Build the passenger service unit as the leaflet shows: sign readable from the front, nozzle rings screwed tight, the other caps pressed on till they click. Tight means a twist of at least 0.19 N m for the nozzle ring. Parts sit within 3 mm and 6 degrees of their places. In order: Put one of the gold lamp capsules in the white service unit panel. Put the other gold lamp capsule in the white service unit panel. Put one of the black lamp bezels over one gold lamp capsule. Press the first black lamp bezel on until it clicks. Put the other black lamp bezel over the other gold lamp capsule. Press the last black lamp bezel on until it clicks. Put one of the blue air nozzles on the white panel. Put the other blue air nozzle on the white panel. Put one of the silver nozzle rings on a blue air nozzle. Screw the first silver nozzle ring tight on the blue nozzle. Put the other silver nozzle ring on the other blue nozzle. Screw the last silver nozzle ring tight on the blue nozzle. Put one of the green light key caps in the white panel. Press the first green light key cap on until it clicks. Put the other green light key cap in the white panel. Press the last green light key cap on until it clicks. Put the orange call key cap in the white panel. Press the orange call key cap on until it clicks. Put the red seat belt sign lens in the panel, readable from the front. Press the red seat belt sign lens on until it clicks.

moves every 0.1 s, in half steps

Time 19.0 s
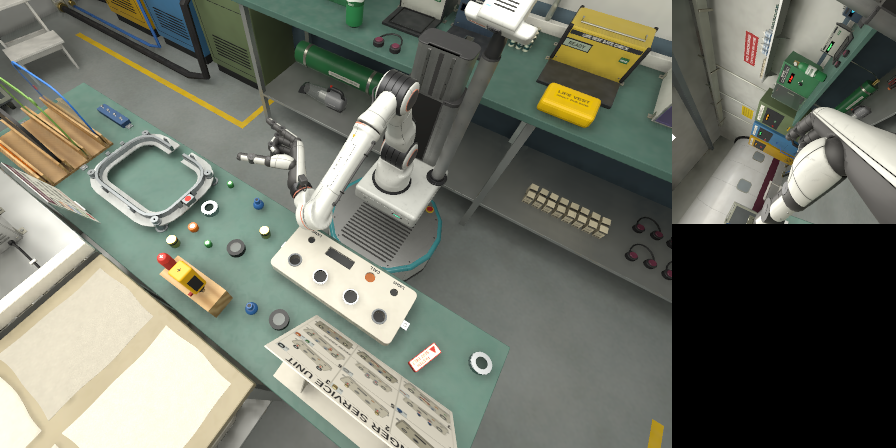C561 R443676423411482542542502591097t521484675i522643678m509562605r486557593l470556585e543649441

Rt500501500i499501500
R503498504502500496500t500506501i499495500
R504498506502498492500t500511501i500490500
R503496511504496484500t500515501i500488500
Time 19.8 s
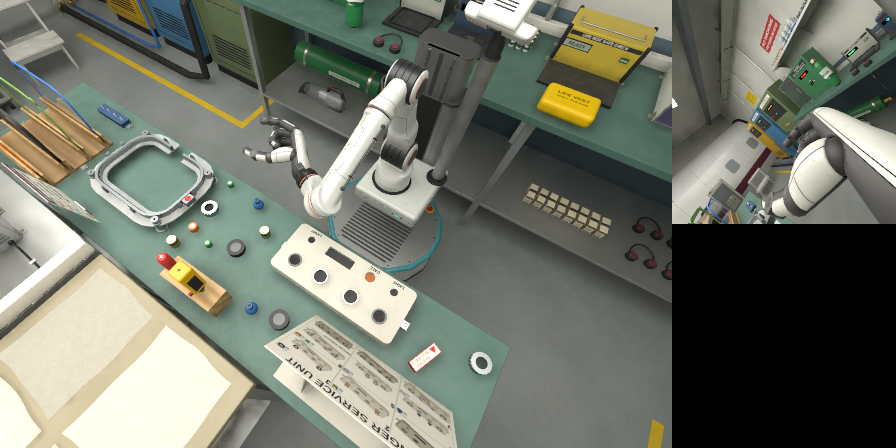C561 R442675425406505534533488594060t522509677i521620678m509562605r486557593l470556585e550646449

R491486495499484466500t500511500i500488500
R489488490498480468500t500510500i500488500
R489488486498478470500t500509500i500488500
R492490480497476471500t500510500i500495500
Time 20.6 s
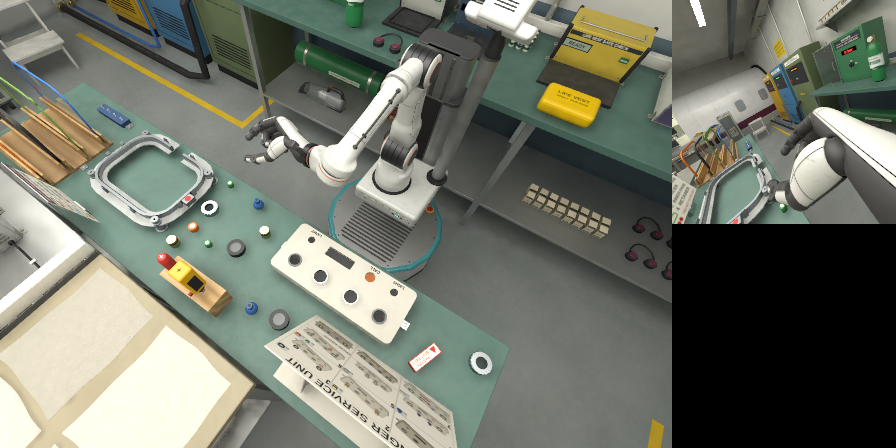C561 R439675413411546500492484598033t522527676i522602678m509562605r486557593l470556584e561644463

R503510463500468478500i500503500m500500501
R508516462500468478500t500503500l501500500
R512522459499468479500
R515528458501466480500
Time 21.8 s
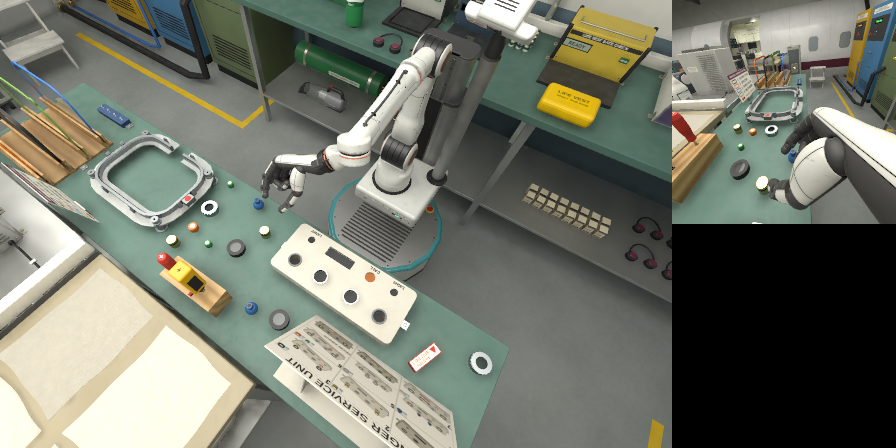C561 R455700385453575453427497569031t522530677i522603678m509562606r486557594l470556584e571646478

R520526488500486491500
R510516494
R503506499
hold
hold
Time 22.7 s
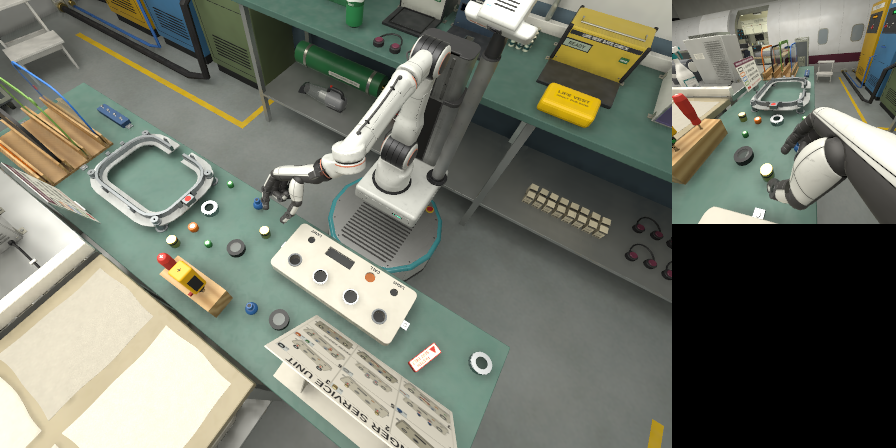C561 R453710380459577451423500564031t522530677i522603678m509562606r486557594l470556584e569645475

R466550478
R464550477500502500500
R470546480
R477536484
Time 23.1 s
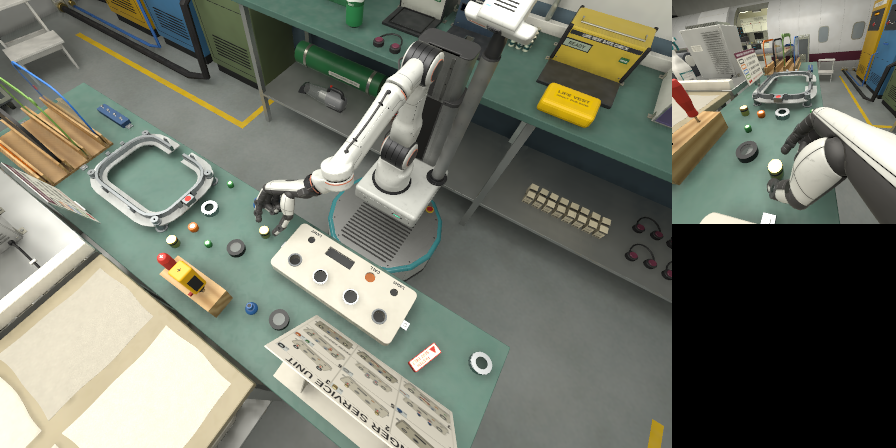C561 R447721375459577451424500565031t522530677i522603678m509562606r486557594l470556584e563644466

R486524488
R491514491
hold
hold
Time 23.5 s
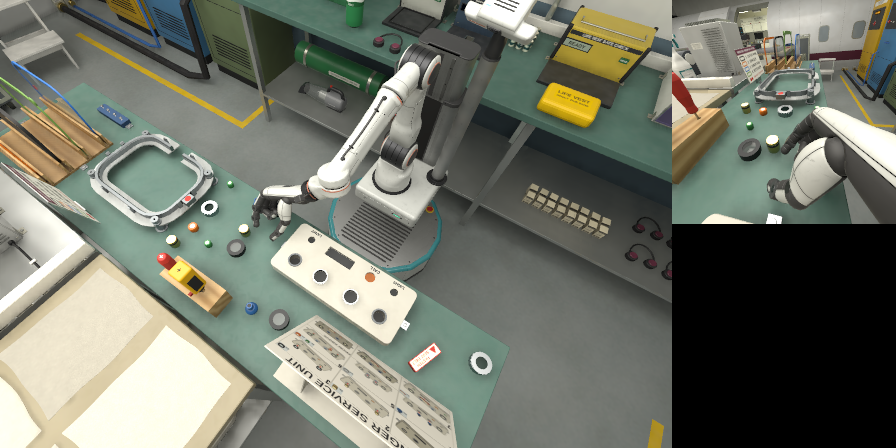C561 R445723374459577451424500565031t522530677i522603678m509562606r486557594l470556584e560644463

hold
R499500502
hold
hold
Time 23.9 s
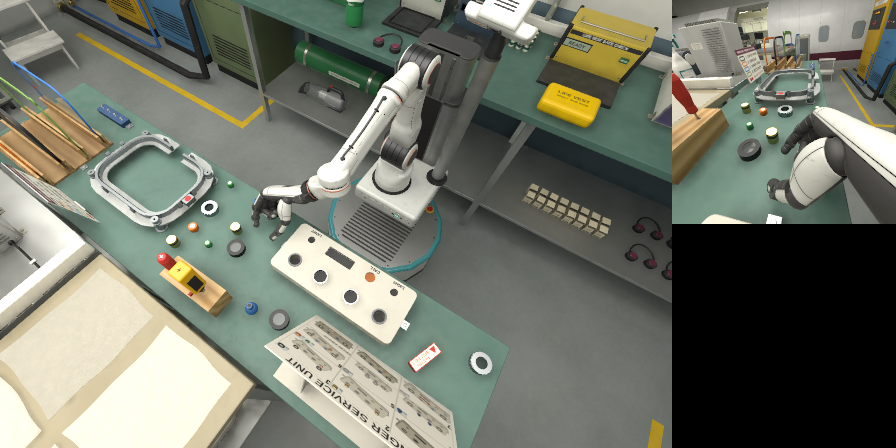C561 R445724374459577451424500565031t522530677i522603678m509562606r486557594l470556584e560644463

R502492501
R502478501
R491464504
R477456511503498499500
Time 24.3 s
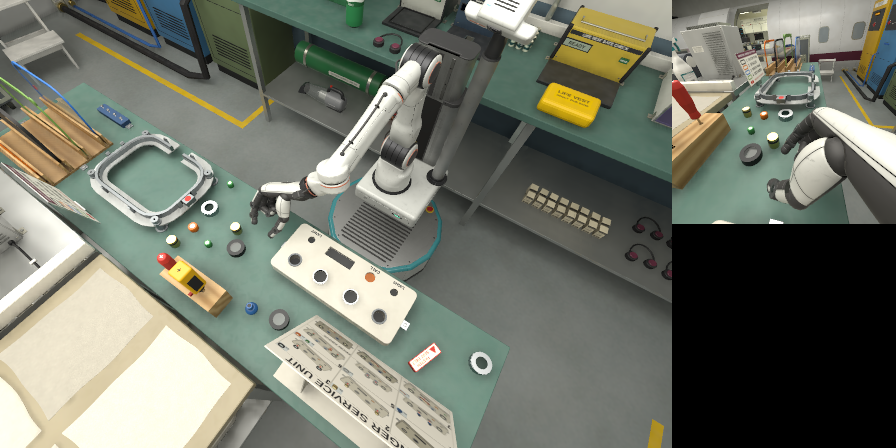C561 R443718374459577451424500565031t522530677i522603678m509562606r486557594l470556584e561644463

R455458522507494495500
R435468530509490491500
R427480533508490493500
R434490527509492496500
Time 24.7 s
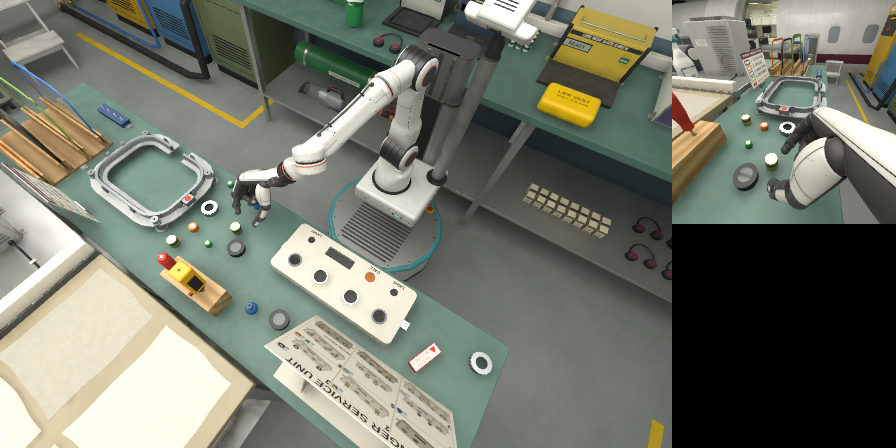C561 R430713380467582454419501559031t522530677i522603678m509562606r486557594l470556584e558644461

R452498520508496497500
R469506511
R487508504
R497504501499500502500
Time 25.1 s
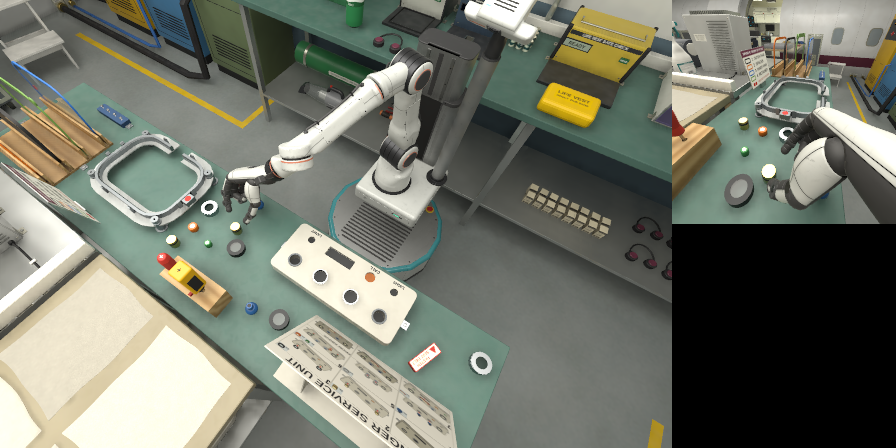C561 R424714382469584456418500558031t522530677i522603678m509562606r486557594l470556584e553645458

hold
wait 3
R502498501
R502496501
hold
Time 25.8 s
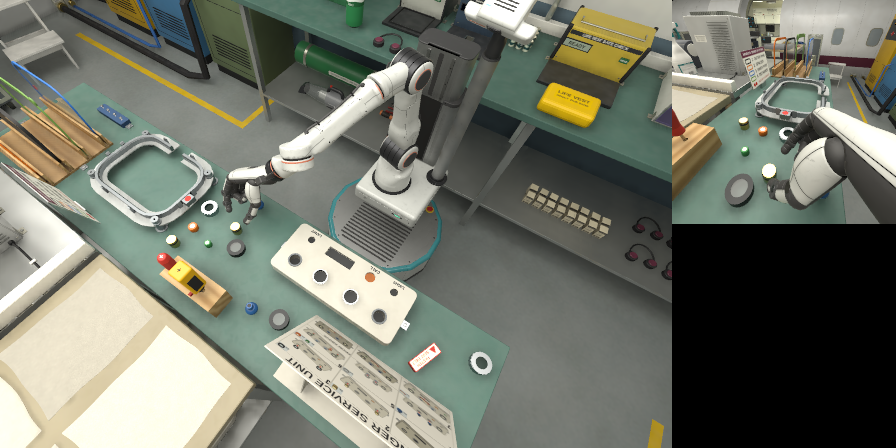C561 R424714382468584455418500558031t522530677i522603678m509562606r486557594l470556584e554645458

hold
hold
R496512494
R491526487
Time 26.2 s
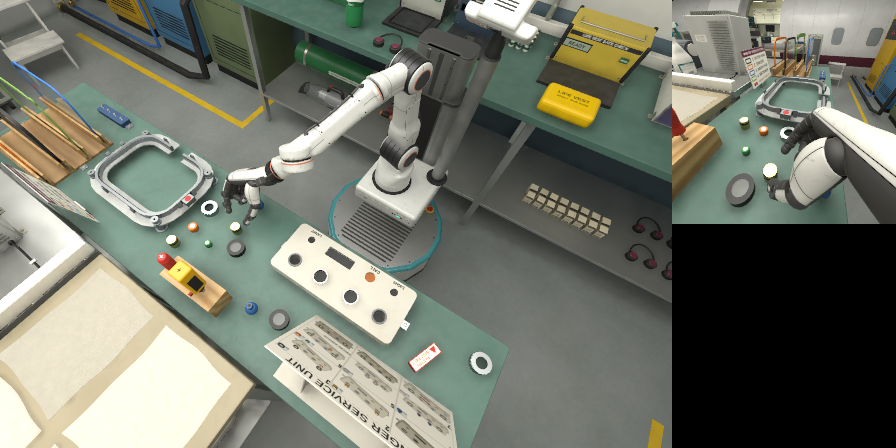C561 R424716381468584455418500558031t522530677i522603678m509562606r486557594l470556584e553645458

R488536480
R488536480
R491528487
R495516493
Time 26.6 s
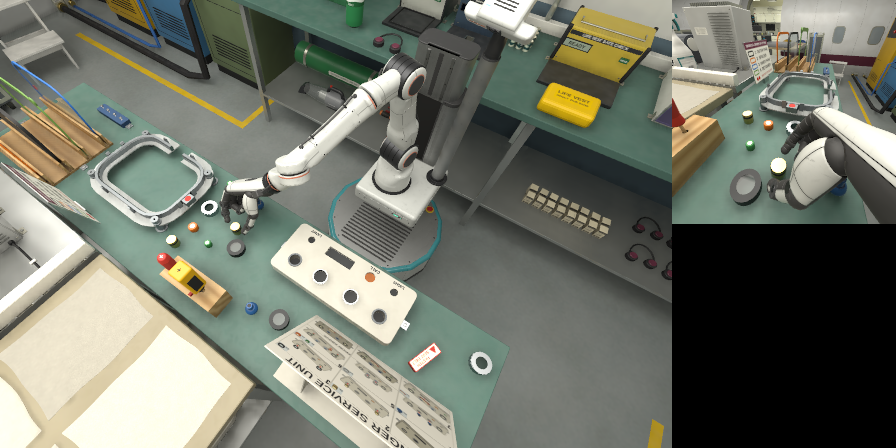C561 R421723377468584456419500558031t522530677i522603678m509562606r486557594l470556584e548646454

R497506496
hold
R502498501
hold
Rt500503500i500498500
Rt500508500i500493500
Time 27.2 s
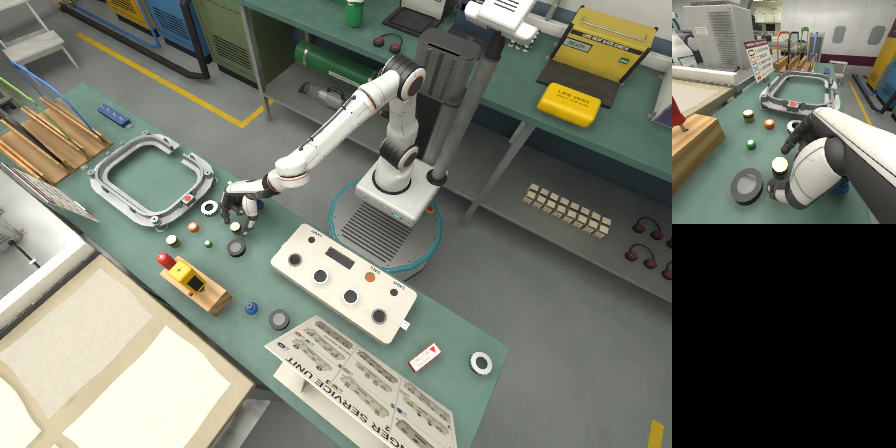C561 R421723377468584455418500558031t522530677i522603678m509562606r486557594l470556584e548646453

Rt500512500i500489500
Rt500511500i500489500
Rt500505500
Rt500503499i500497499m500500499r500500499
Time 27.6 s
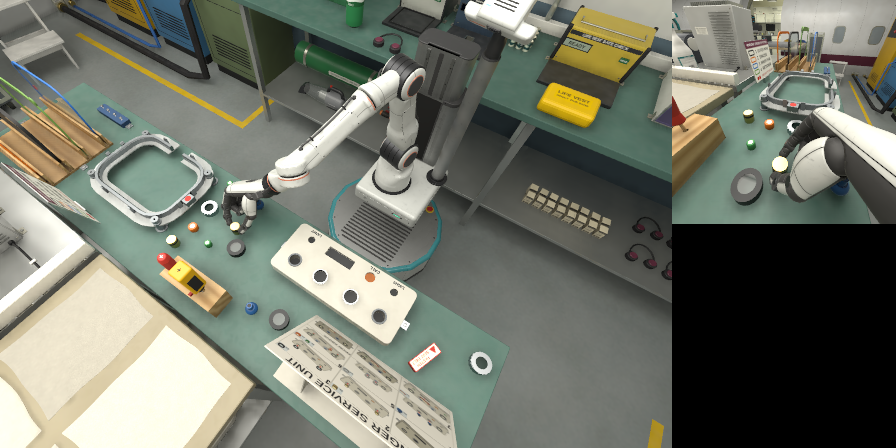C561 R421723377468584455418500558014t522542677i522593678m509561606r486557594l470556584e548646453

Rt500507498i500493498m500500496r500500496l500500497
Rt501511497i501489497m500499495l501500496
R502496501m500500495r500500496
R502488501t501511497m500500495r500500496l501501496
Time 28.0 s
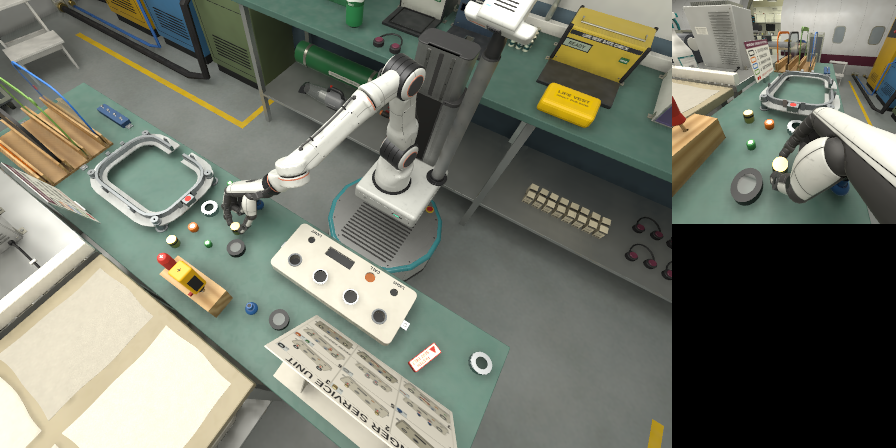C561 R421723377468584456419500558012t522543676i522591677m509561601r486556590l470556581e548646453

R503474499i501490497m500500495r500500496
R512458495500496500500m500500496r500501496l500501497
R524446488500492500500m500500496r500501496l500501497
R546442472500490500500m500500496r500501496l500501497
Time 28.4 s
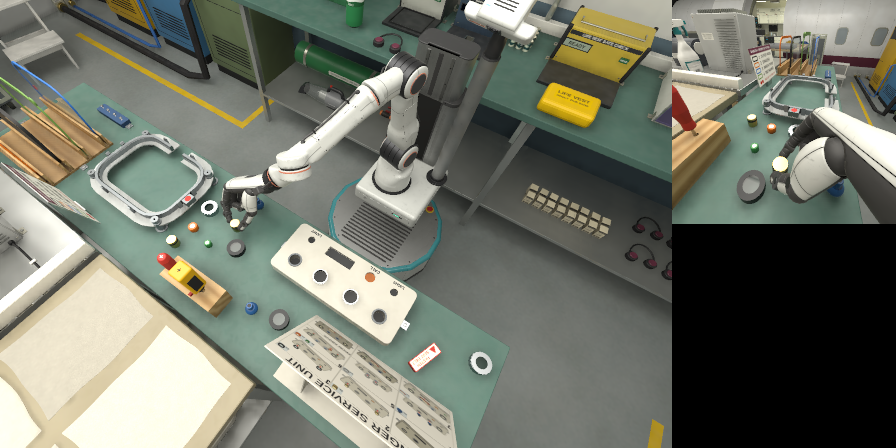C561 R424715375470584455417500556012t522543676i522591677m509562595r486557585l470557577e551645455

R564446458500488500500m500500496r500501496l500501497
R576460449500486500500m500501496l500501497
R581472447501486498500r499502497
R584482446501484498500
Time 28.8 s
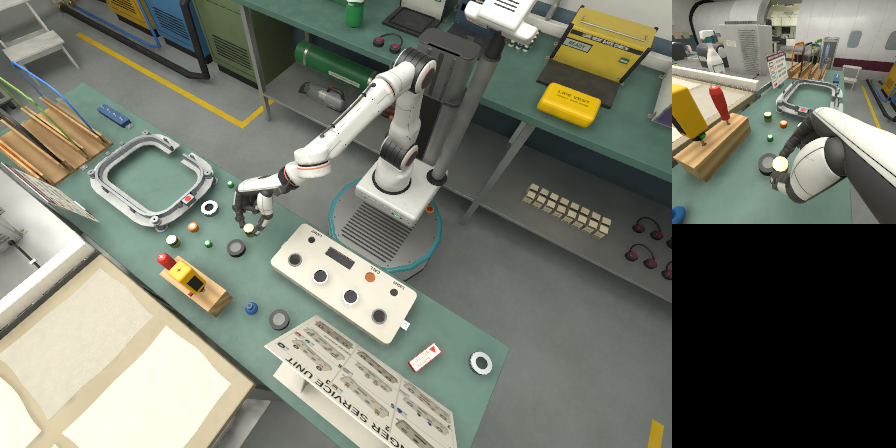C561 R439706364474584452412499548012t522543676i521591677m509562590r486558581l469559573e556644459

R584486446500484500500t500511498m500502499l500501499
R585488444498484499500r500502499
R585490444499482497500
R584490446499482497500
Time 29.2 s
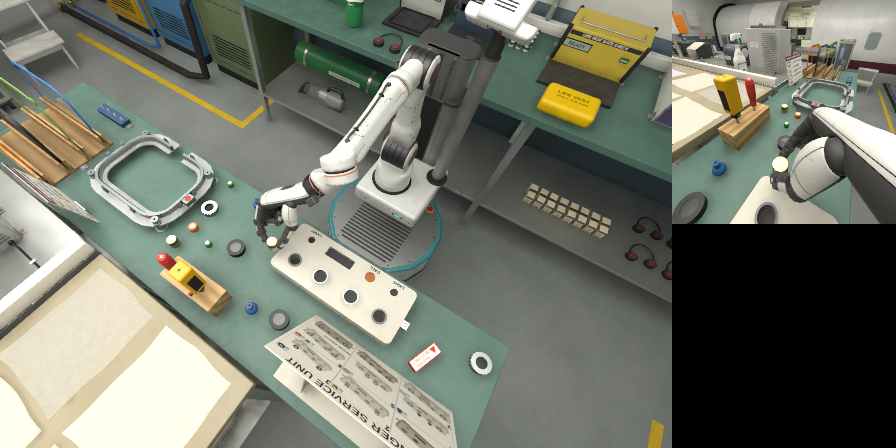C561 R456704354478584450408499539013t521543676i521591677m509564589r486560580l469560572e560644462

R584490446499482497500
R585490444499482497500
R583490443501482498500
R582490445500482500500
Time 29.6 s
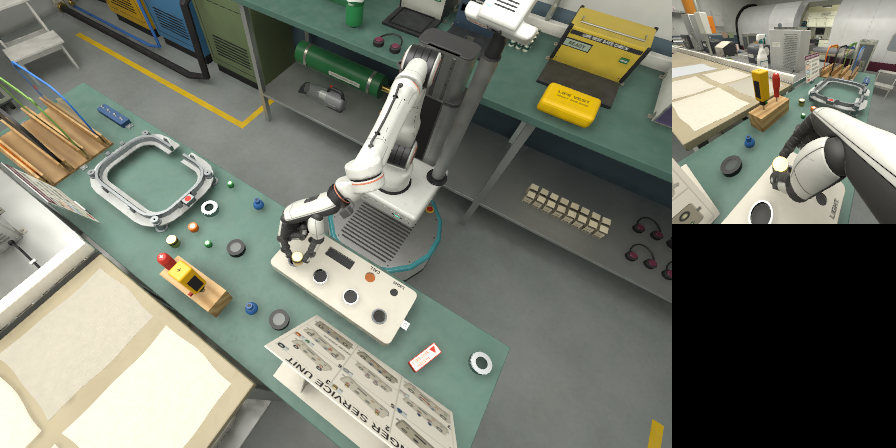C561 R477701340486584448403499526013t521543676i521591677m509564589r486561580l469560572e561644463

R582490445498482499500
R584490446499482497500
R582490445499482497500
R583490443499482497500
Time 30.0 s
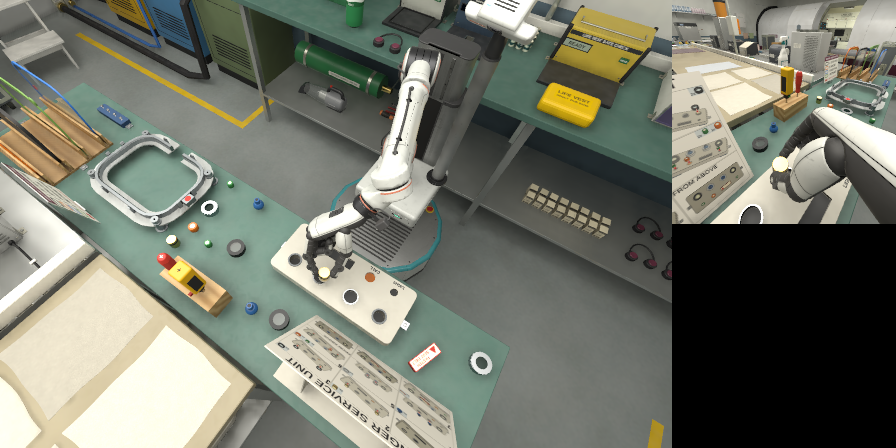C561 R495699327492584447401499513013t521543676i521591677m509564589r486561580l469560572e561644461

R583490443499482497500
R582492445498484499500
R582498445498484499500
R583506443498484499500
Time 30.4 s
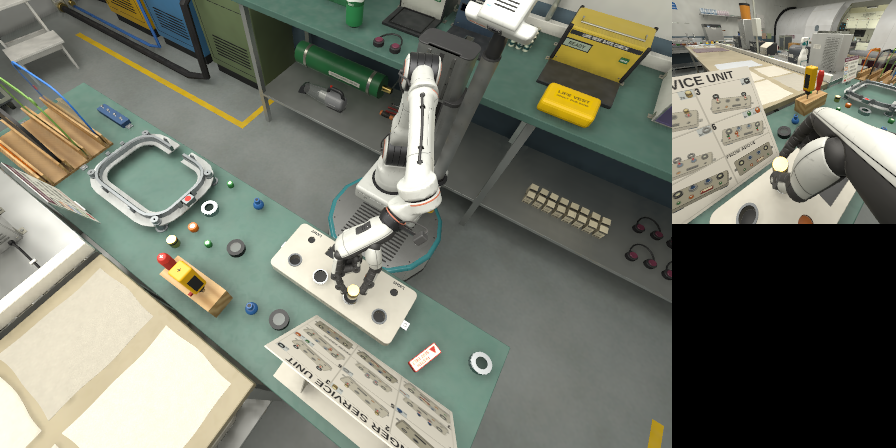C561 R514698314498584446400499502013t521543676i521591677m509564589r486561580l469560572e560644455

R578516448499486497500
R561530459499488497500
R543540473498490499500
R522540487498494499500
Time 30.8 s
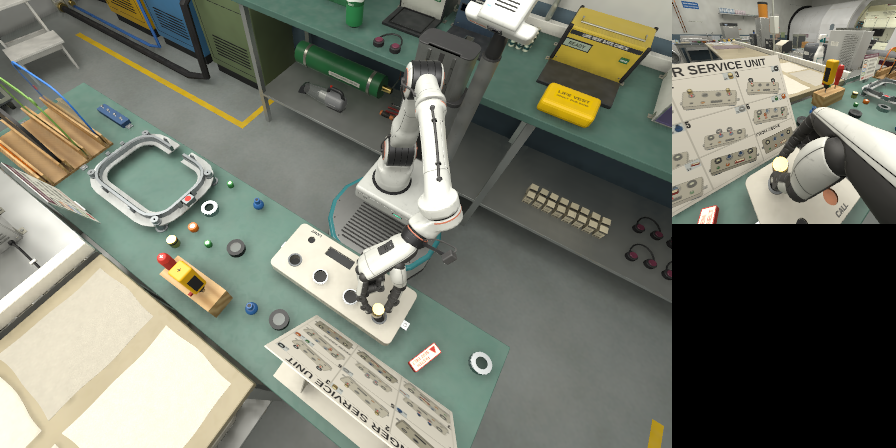C561 R528704305503584446400499493013t521543676i521591677m509564589r486561580l469560572e561645449

R509528496
R499516502
hold
hold
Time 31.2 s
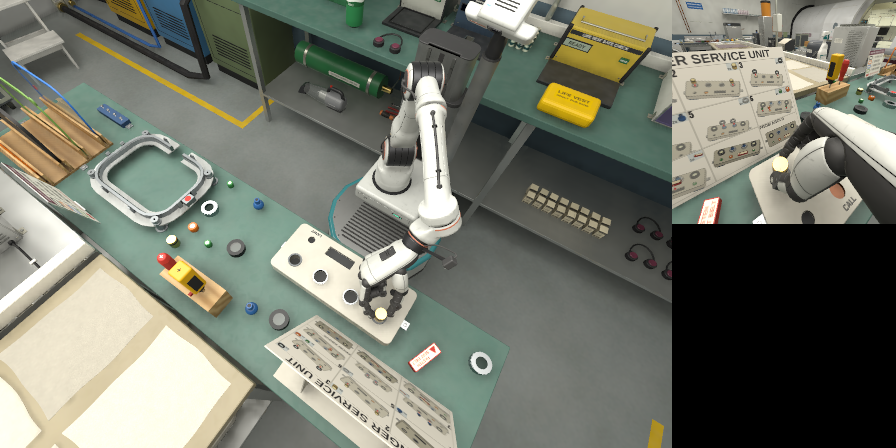C561 R529708304504584446400500492013t521543676i521591677m509564589r486561580l469560572e561645448

hold
R499498502
hold
hold
R498498504
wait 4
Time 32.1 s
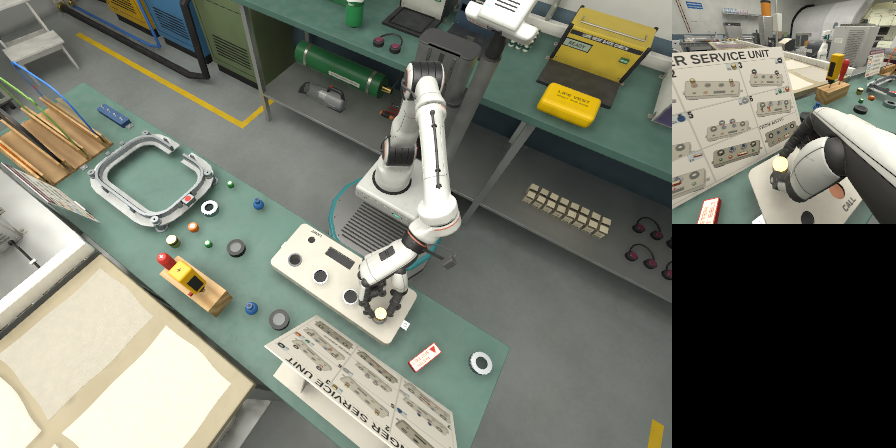C561 R529708304504584446400500492013t521543676i521591677m509564589r486561580l469560572e561645449

R502498505
R503502508
R502506505
R499508502
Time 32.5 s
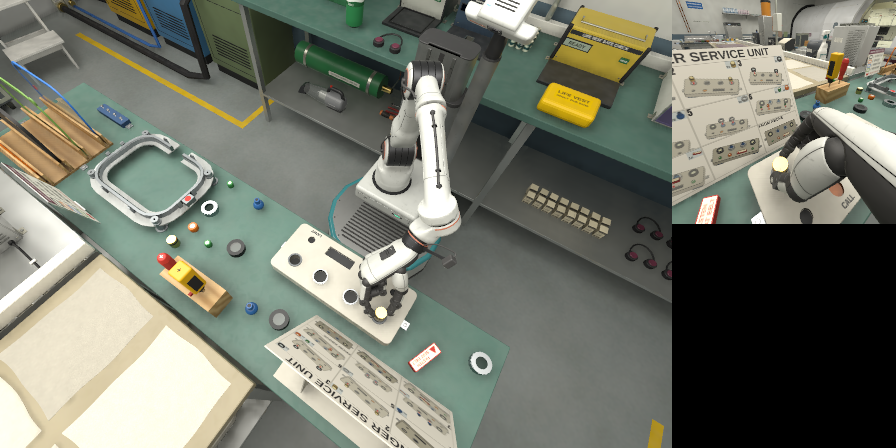C561 R530709305504584446400500492013t521543676i521591677m509564589r486561580l469560572e561645449

R499508502
R498508504
R498508504
R499510502
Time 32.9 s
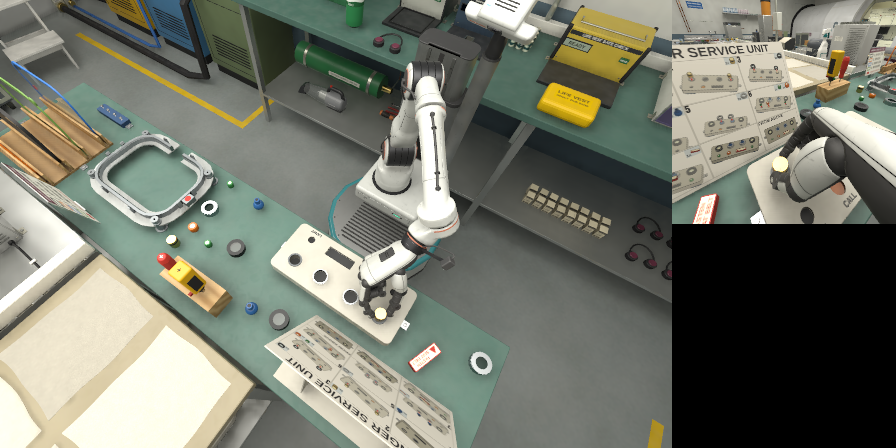C561 R529711305504584446400500492013t521543676i521591677m509564589r486561580l469560572e561645449

R499510502
R499510502
R499508502
hold
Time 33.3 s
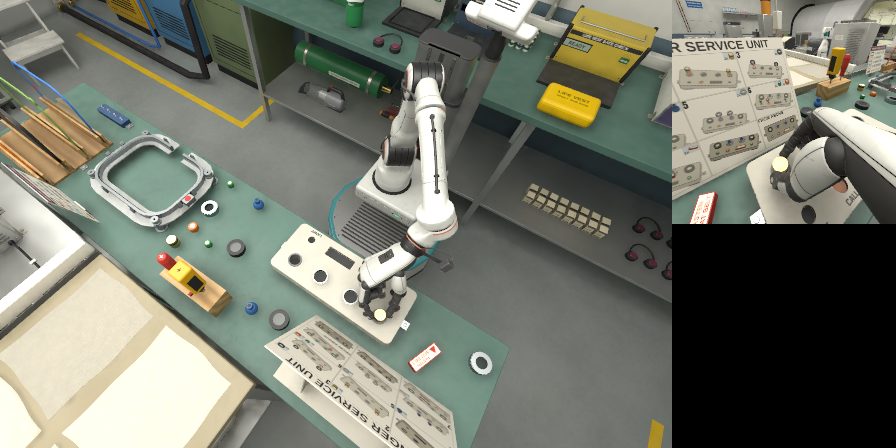C561 R529714305504584446400500492013t521543676i521591677m509564589r486561580l469560572e561646448

hold
Rt500511497i502490498
Rt500505499i501495499
Rt500499500i499500500
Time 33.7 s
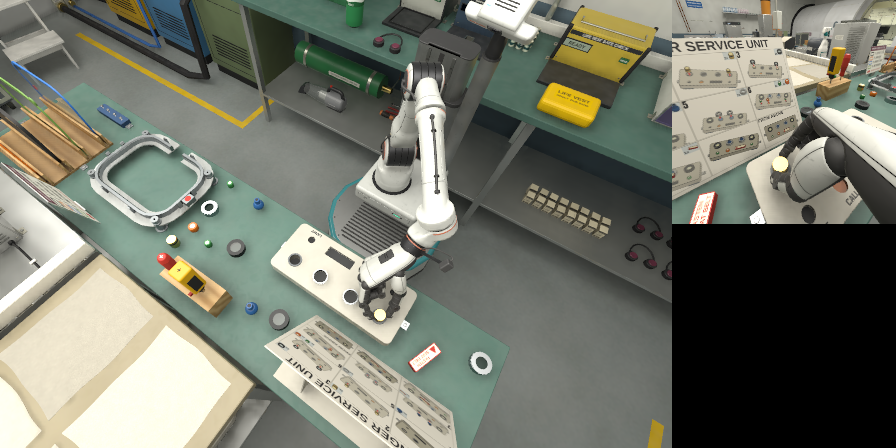C561 R529714305504584446400500492014t521543677i522592678m509564589r486561580l469560572e561646448

Ri499501500
Rt500498500i500502500
Rt500498500i500502500
Rt500497500i500503500
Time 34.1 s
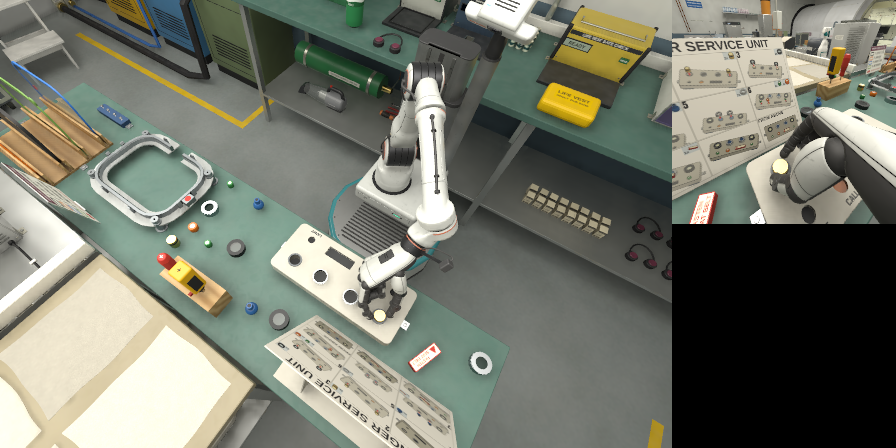C561 R529714305504584446400500492018t521540677i521594678m509564589r486561580l469560572e561646448

Rt500490500i500509500m500501504r500497504l500500503
Rt500490500m500498509r500497509l501497507
Rm500497511r500497509l502495507
Rm500498510r500499504l501497507
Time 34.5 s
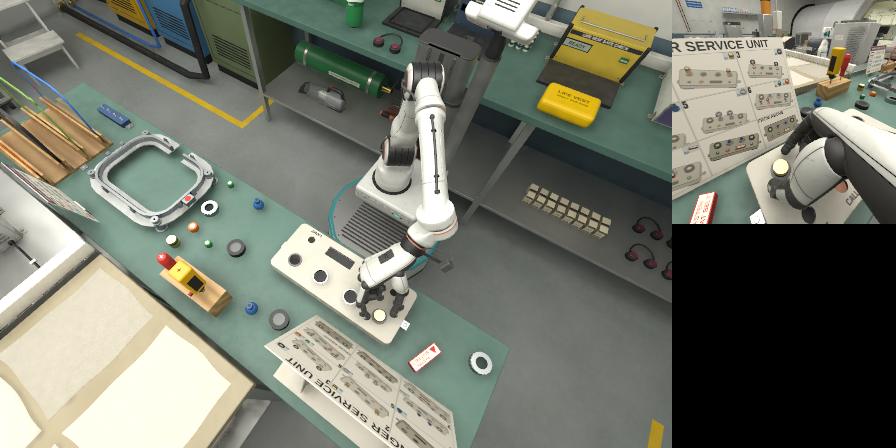C561 R529714305504584446400500492031t521530677i521603678m509562599r486557588l470556579e561646448

Rm499499507r500500503l500500504
Rm500500503r500500503l500501504
R498492504m500500502l501500503
R498480504r500500503
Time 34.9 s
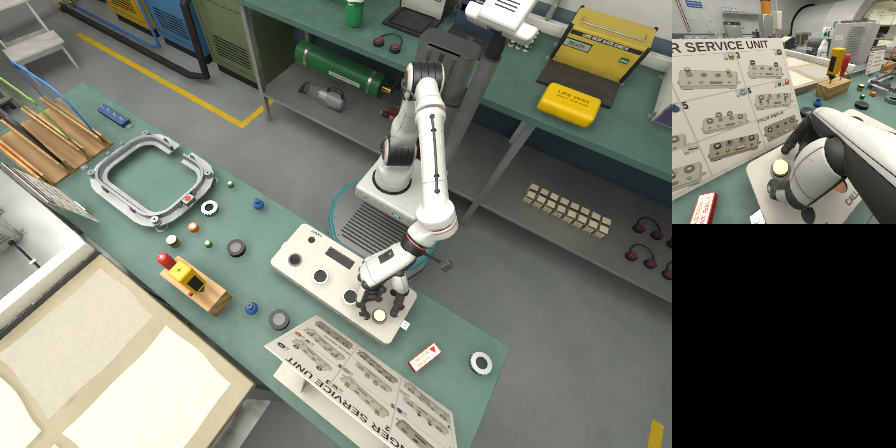C561 R529714305504584446400500492031t521530677i521603678m509561604r486557591l470556584e561645448

R489468508m500500502r500500503
R472462515500504500500
R446466526498510499500
R423478537498514499500
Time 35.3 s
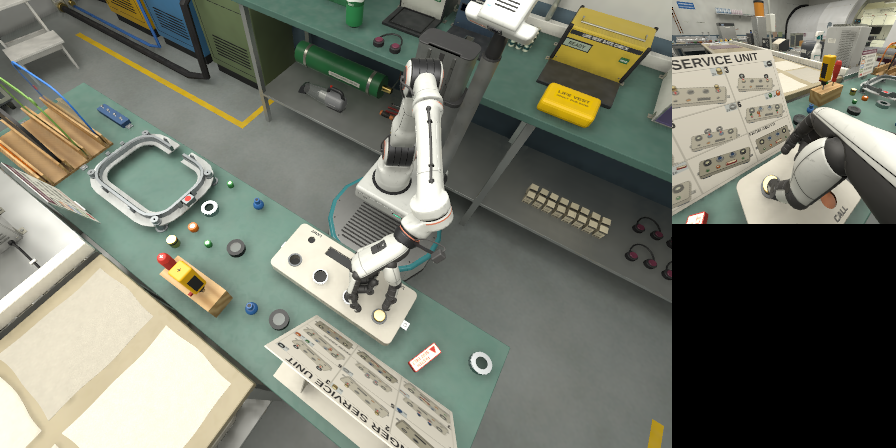C561 R521706309502584445400500497031t521530677i521603678m509561605r486557594l470556584e561645451

R408490543497516501500
R406496544497518501500
R406500544497518501500
R405502546499520502500
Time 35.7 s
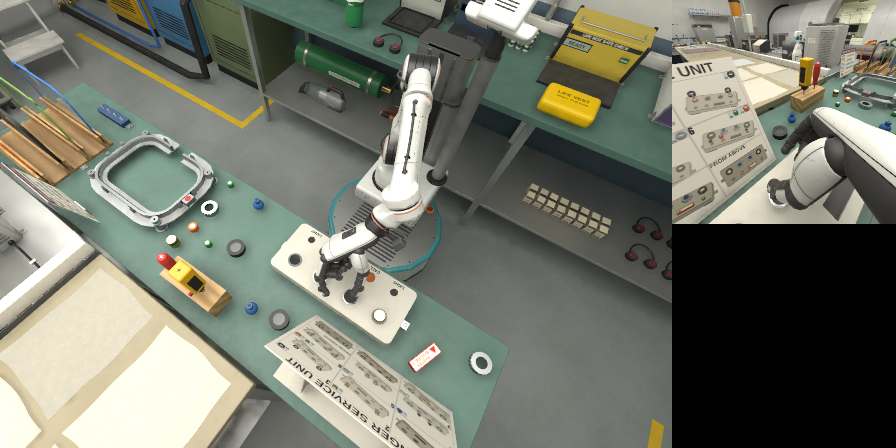C561 R500706318495583444400501510031t521530677i521603678m509561606r486557594l470556584e560645455

R407504547499520502500
R408504543497520501500
R407502542497522501500
R408502543498524504500
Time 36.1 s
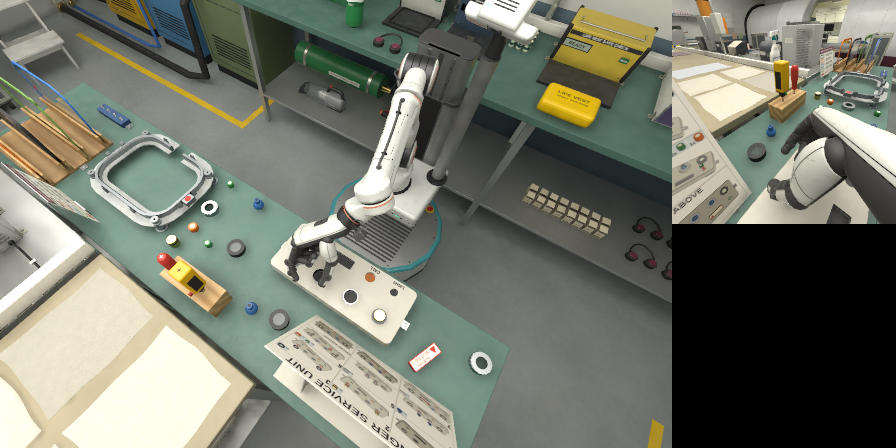C561 R482707326488582444403501522031t521530677i521603678m509561606r486557594l470556584e558645455

R408502545498524504500
R406504544498522504500
R407504542499522502500
R408504543499524502500
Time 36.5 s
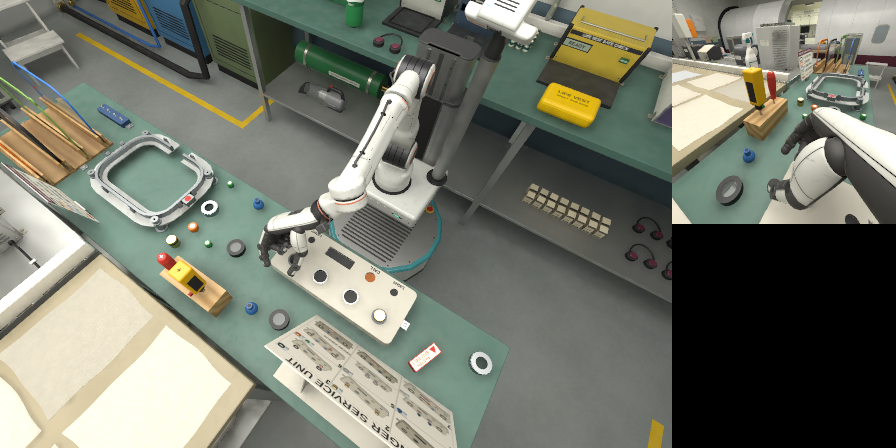C561 R461708336478581445407501538031t521530677i521603678m509561606r486557594l470556585e555645453

R407502542498524504500
R407504542498522504500
R407502542496522503500
R408502543496524503500
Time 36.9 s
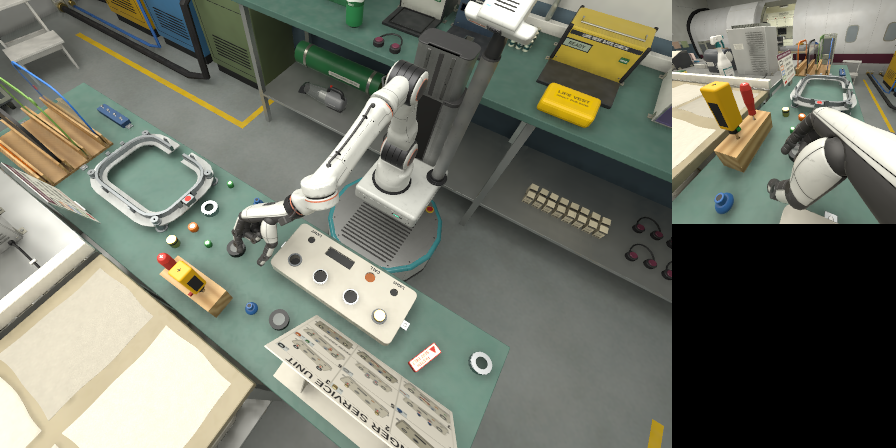C561 R440709345469580448415501552031t521530677i521603678m509561606r486557594l470556584e550646448

R409502541498524504500
R409504541498522504500
R407504542498522504500
R407504542498522504500
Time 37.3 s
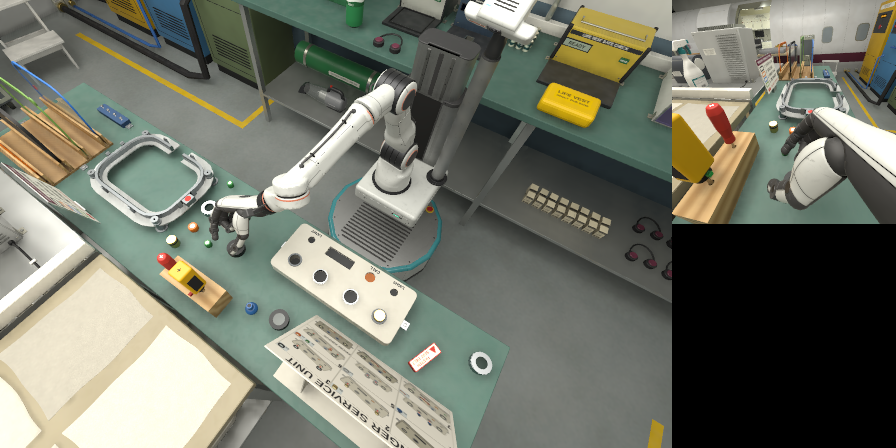C561 R417710356459579454426501567031t521530677i521603678m509561606r486557594l470556584e541649442

R408502540498520504500
R408502540500518504500
R408504540500520504500
R408508540498520504500
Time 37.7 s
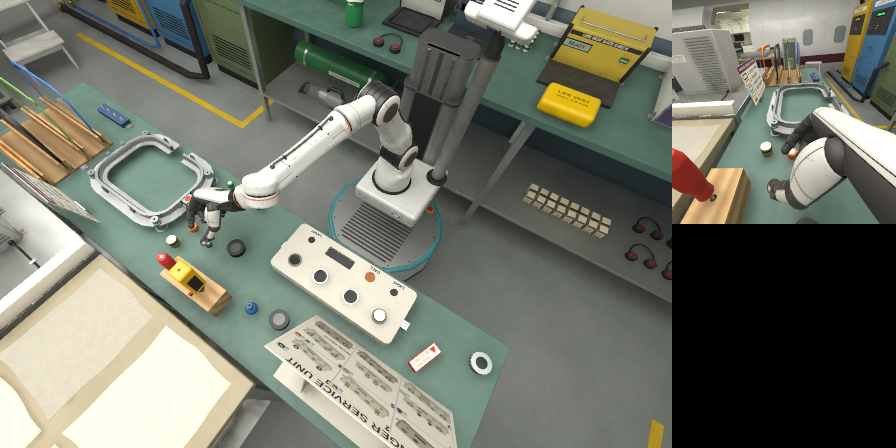C561 R396711365452578459436500577031t521530677i521603678m509561606r486557594l470556584e530655436

R417510536498516504500
R428510531498512504500
R448512518499508502500
R466514510501506503500
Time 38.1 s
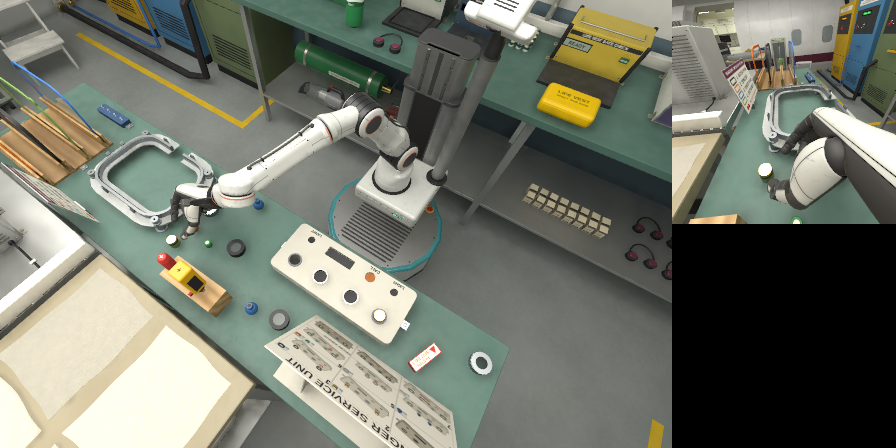C561 R381714371449577463442501582031t521530677i521603678m509561606r486557594l470556585e520661432

R483510503
hold
hold
hold
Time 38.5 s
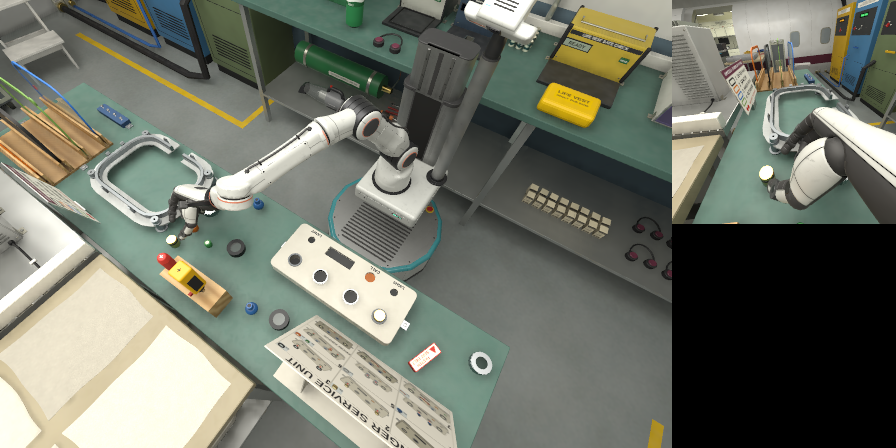C561 R380715371447577464443500582031t521530677i521603678m509561606r486557594l470556584e518663431

hold
hold
R504498500
hold
R503498499
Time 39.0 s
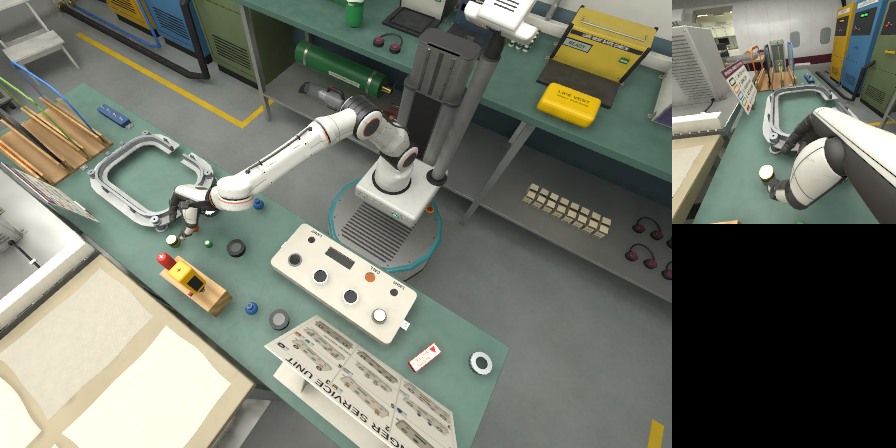C561 R380715371447577464443500582031t521530677i521603678m509561606r486557594l470556585e518663431

hold
hold
R492510494
R483522485
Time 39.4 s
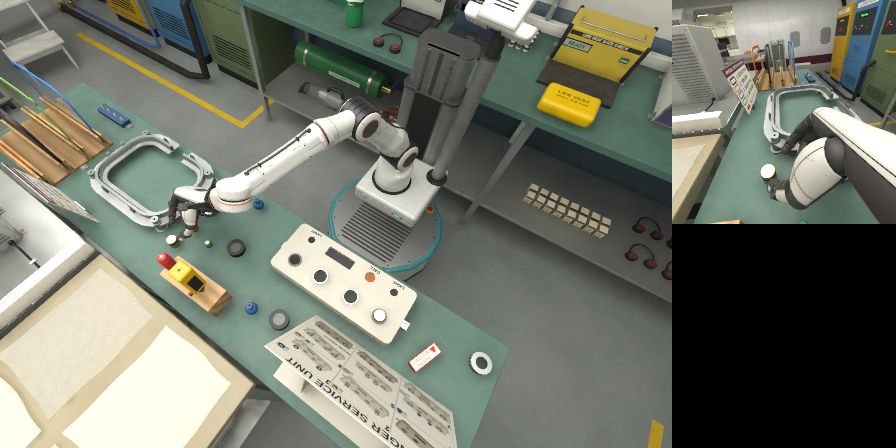C561 R379717369447577464443500582031t521530677i521603678m509561606r486557594l470556585e517664431

R478532477
R479530480
R483524485
R488514492
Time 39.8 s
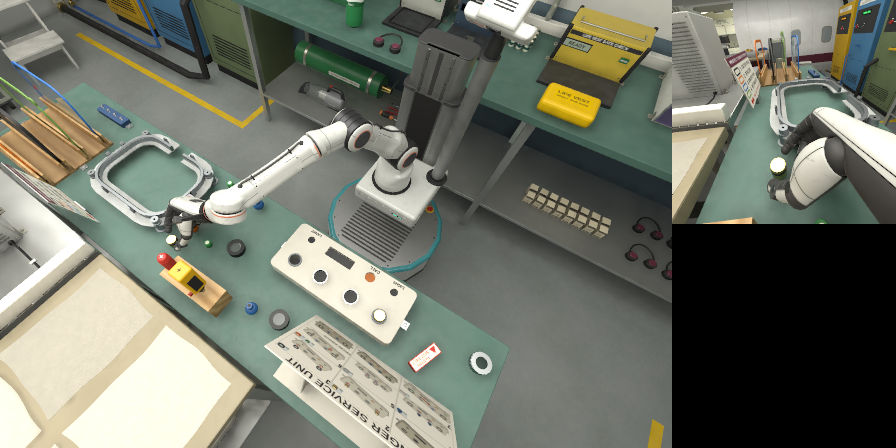C561 R374723365447577464443500582031t521530677i521603678m509561606r486557594l470556584e512670426

R495504497
hold
hold
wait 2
Rt501506500i500496500
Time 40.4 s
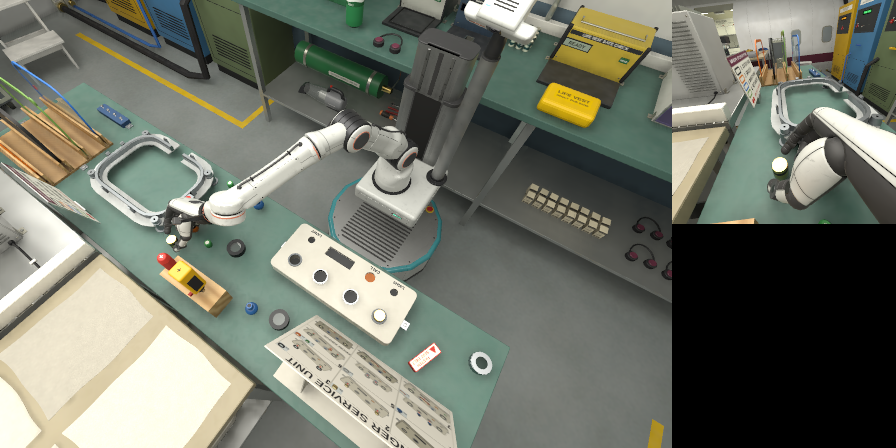C561 R373723365447577464443500582031t521530677i521603678m509561606r486557594l470556584e512670426

Rt501512500i500490500
Rt500512500i500489500
Rt500511500i500489500
Rt500501500i500499500
